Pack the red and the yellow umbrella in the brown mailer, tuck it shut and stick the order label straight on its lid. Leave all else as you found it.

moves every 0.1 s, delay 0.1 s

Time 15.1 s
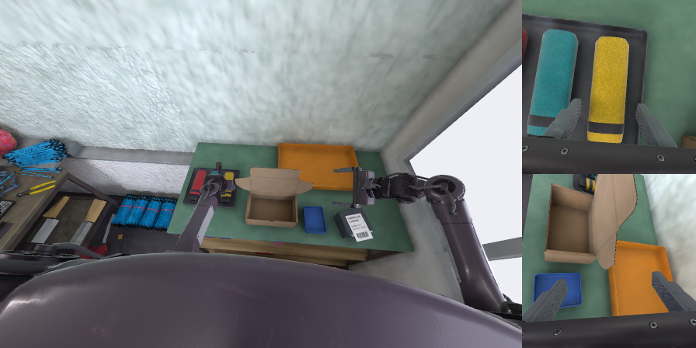C557 R571654330444571542506453588110e606610228 L455714362501591540600500496071e449627257 E506557

L500514506
L500509503
hold
hold
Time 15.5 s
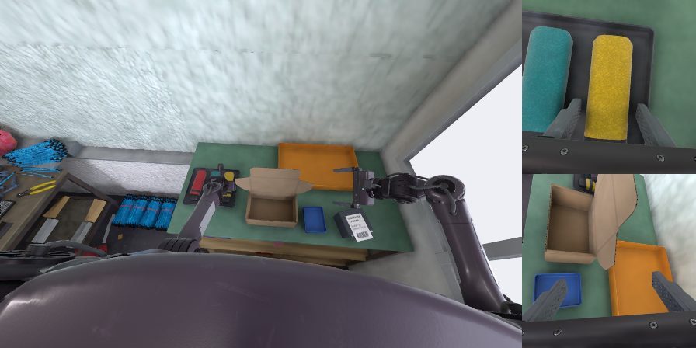C557 R571654330444571542506453588110e606610228 L455720365502591540600500496071e449625263 E506557

L499499499501500499460
L499500500501500499460
L499500500500500500460
hold
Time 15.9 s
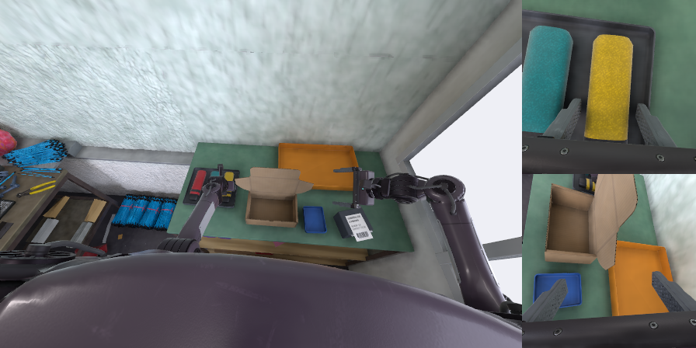C557 R571654330444571542506453588110e606610228 L455720365502591541600499496070e449625264 E506557

L500500499500500500460
L500500499500500500490
L500500499500500500490
L500500499500500500490
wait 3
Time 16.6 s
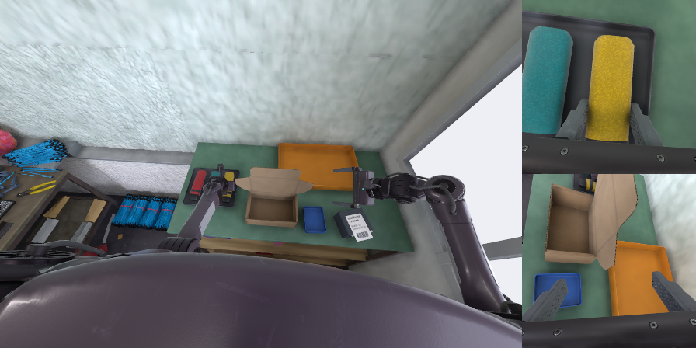C557 R571654330444571542506453588110e606610228 L455720365502591541600500496051e449625264 E506557

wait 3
R499500500500500500460 L499487498
R499501501499500500460e505496505 L499473497
R499501502499500500460e508493506 L497464494501502500500
R499502502e506494507 L495463485501506501500
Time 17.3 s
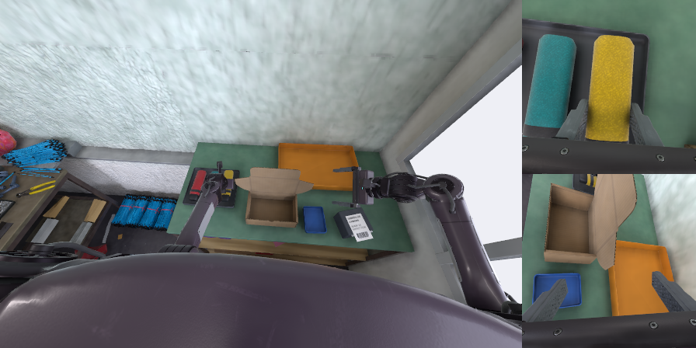C557 R571655331444572541506454588110e607610228 L455712364502591541600500495051e449626259 E506557

R498502502499500500460 L491471473502511502500
R498502503499500500460 L489481463503515502500
R498503503499500500465 L487487458503516502500
R498503504498500500500 L487489457503516502500
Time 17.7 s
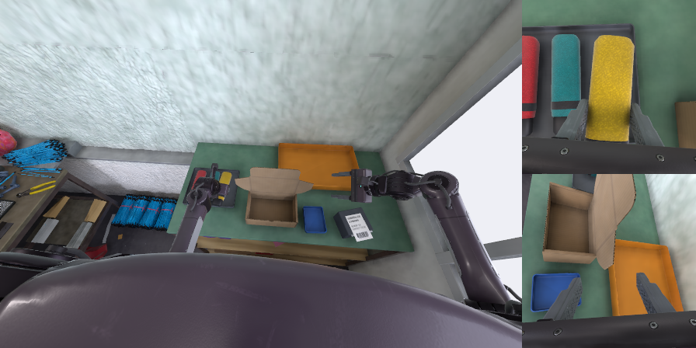C557 R571656333444572540506455589070e608608231 L452701351507590543597503477051e446628242 E506557

R498504506 L489490458503517502500
R498505506498500500500 L492490461503517502500
R499504506498500500500 L498491467503517502500
R499504506498500499500 L506493473503517502500
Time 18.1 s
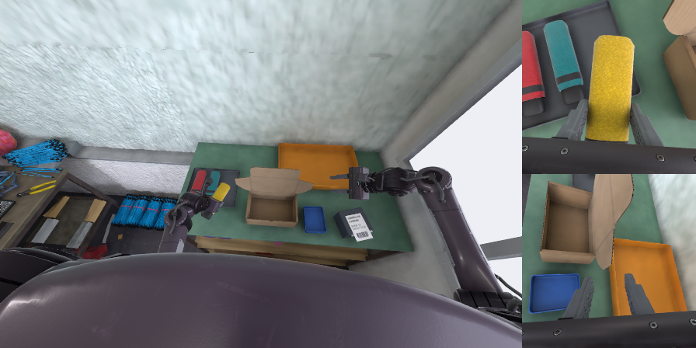C557 R571659336443573538507458591040e608609236 L449696334515589544588508453051e442626224 E506557

R498505506498500499500 L514494481503517503500
R498505506498500500500e501497512 L522496487503517502500e495498494
R499505506498500500500e503495512 L529497494503517502500e497500500
R499505506498501500500e502495512 L535498498503516502500
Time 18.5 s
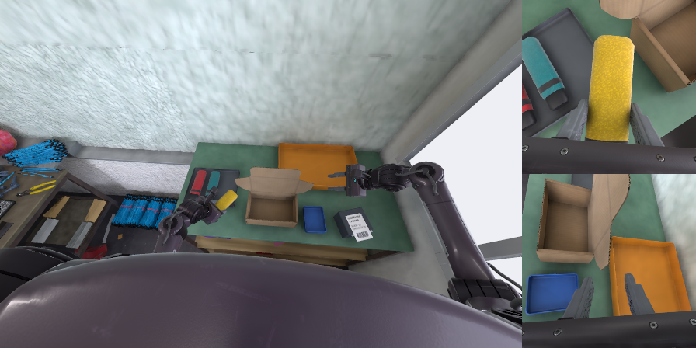C557 R570661339444575535506461592040e608608241 L457694326523587543572514432051e438624217 E506557

R499504506498501500500 L537499501503516502500
R499504506498500500500 L538499501503517502500
R498504506498500500500 L538499502503517503500
R498504505498500500500 L538499501503516502500
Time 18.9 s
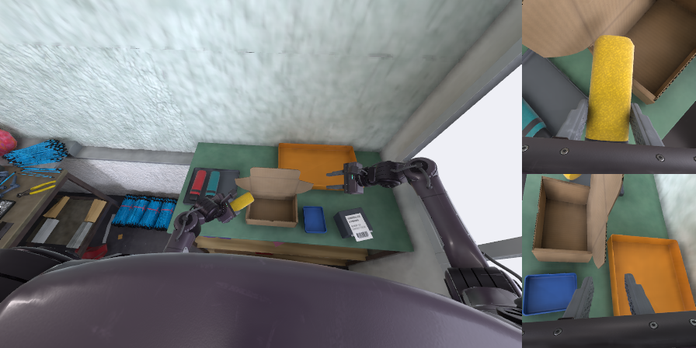C557 R570664342443576533507464593040e607607245 L474694327531587540552520417051e436625221 E506557

R498504504 L538498501503517502500
R499503504499500500500 L538499501503517502500
R499503504498500500500 L538499501503517502500
R498503503 L538499501503517502500e509505522
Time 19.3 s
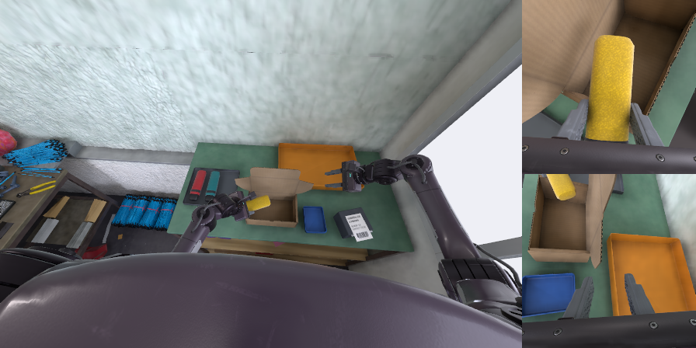C557 R570666345443576531507467594040e606607249 L491695328537586534528525407051e435627228 E506557

R498502503499500500500 L538499502503516502500
R499501502 L538498501503516502500
R499501502499500500500 L534498500503515502500
R498501501 L528498500502513502500
